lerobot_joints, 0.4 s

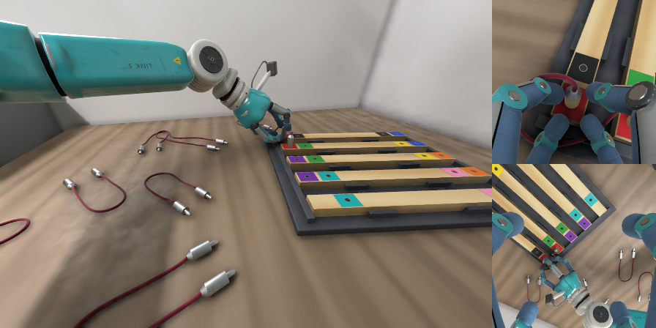R joints 104 60 -51 104 120 -115 -12, 372 -192 367, 0 0 -100, 0 100 0, 99, tips 0 -57 123, 56 0 123, 0 56 123, -56 0 123. L joints 70 16 -62 62 -91 42 -70, 569 -107 44, 19 -75 -64, -49 -64 59, 24, tips 0 22 123, 20 0 122, 0 -15 120, -17 0 121. Torso joints 367. Base. Head -3 32. Camera 167 -5 200, 85 -4 -52, -5 -100 0
{"right_j1.pos": 104.4, "right_j2.pos": 59.5, "right_j3.pos": -50.7, "right_j4.pos": 104.0, "right_j5.pos": 119.8, "right_j6.pos": -115.0, "right_j7.pos": -12.0, "right_grip.pos": 79, "right_thumb_x.pos": 0.0, "right_thumb_y.pos": -57.2, "right_thumb_z.pos": 123.2, "right_index_x.pos": 55.5, "right_index_y.pos": 0.0, "right_index_z.pos": 123.3, "right_middle_x.pos": 0.0, "right_middle_y.pos": 55.5, "right_middle_z.pos": 123.3, "right_ring_x.pos": -55.5, "right_ring_y.pos": 0.0, "right_ring_z.pos": 123.3, "left_j1.pos": 70.4, "left_j2.pos": 15.9, "left_j3.pos": -61.5, "left_j4.pos": 62.2, "left_j5.pos": -91.4, "left_j6.pos": 42.1, "left_j7.pos": -70.1, "left_grip.pos": 19, "left_thumb_x.pos": 0.0, "left_thumb_y.pos": 21.8, "left_thumb_z.pos": 122.7, "left_index_x.pos": 19.9, "left_index_y.pos": 0.0, "left_index_z.pos": 122.2, "left_middle_x.pos": 0.0, "left_middle_y.pos": -15.2, "left_middle_z.pos": 120.3, "left_ring_x.pos": -16.6, "left_ring_y.pos": 0.0, "left_ring_z.pos": 121.1, "t1.pos": 366.6, "forward.pos": 0.0, "left.pos": 0.0, "turn_left.pos": 0.0, "pan.pos": -3.0, "tilt.pos": 31.5}

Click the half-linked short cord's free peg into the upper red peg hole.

{"right_j1.pos": 104.4, "right_j2.pos": 59.5, "right_j3.pos": -50.7, "right_j4.pos": 104.0, "right_j5.pos": 119.8, "right_j6.pos": -115.0, "right_j7.pos": -12.0, "right_grip.pos": 57, "right_thumb_x.pos": 0.0, "right_thumb_y.pos": -46.1, "right_thumb_z.pos": 123.4, "right_index_x.pos": 37.8, "right_index_y.pos": 0.0, "right_index_z.pos": 123.5, "right_middle_x.pos": 0.0, "right_middle_y.pos": 37.8, "right_middle_z.pos": 123.5, "right_ring_x.pos": -37.8, "right_ring_y.pos": 0.0, "right_ring_z.pos": 123.5, "left_j1.pos": 70.2, "left_j2.pos": 19.4, "left_j3.pos": -61.7, "left_j4.pos": 67.3, "left_j5.pos": -92.2, "left_j6.pos": 42.8, "left_j7.pos": -67.1, "left_grip.pos": 30, "left_thumb_x.pos": 0.0, "left_thumb_y.pos": 24.5, "left_thumb_z.pos": 123.3, "left_index_x.pos": 24.9, "left_index_y.pos": 0.0, "left_index_z.pos": 123.2, "left_middle_x.pos": 0.0, "left_middle_y.pos": -25.8, "left_middle_z.pos": 123.7, "left_ring_x.pos": -24.3, "left_ring_y.pos": 0.0, "left_ring_z.pos": 123.5, "t1.pos": 366.5, "forward.pos": 0.0, "left.pos": 0.0, "turn_left.pos": 0.0, "pan.pos": -3.0, "tilt.pos": 31.5}
